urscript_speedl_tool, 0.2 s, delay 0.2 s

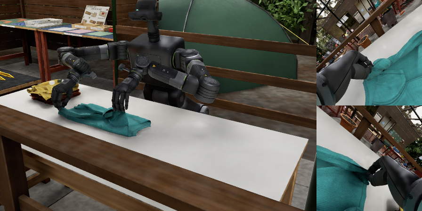R -443 556 1388, -15 96 -23, -52 -27 -81, 0, tips 17 49 120, 16 62 126, 4 56 125, -13 52 122, -28 54 109. L -164 510 1271, -15 96 -22, 53 27 80, 0, tips 18 -54 119, 23 -60 127, 4 -51 123, -13 -49 122, -27 -50 110. Base. Camera 600, 0 36 93, 100 -1 0

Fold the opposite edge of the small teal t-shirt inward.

speedl(in_tool([0.001, -0.022, 0.004, -0.11, -0.01, 0.00]), a=5) # right
rq_move(255) # right
set_thumb([0.000, 0.000, 0.000]) # right
set_index([0.000, 0.000, 0.000]) # right
set_middle([0.000, 0.000, 0.000]) # right
set_ring([0.000, 0.000, 0.000]) # right
set_little([0.000, 0.000, 0.000]) # right
speedl(in_tool([-0.001, 0.046, 0.026, 0.07, 0.00, 0.00]), a=5) # left
rq_move(255) # left
set_thumb([0.000, 0.000, 0.000]) # left
set_index([0.000, 0.000, 0.000]) # left
set_middle([0.000, 0.000, 0.000]) # left
set_ring([0.000, 0.000, 0.000]) # left
set_little([0.000, 0.000, 0.000]) # left
set_base([0.000, 0.000, 0.00])
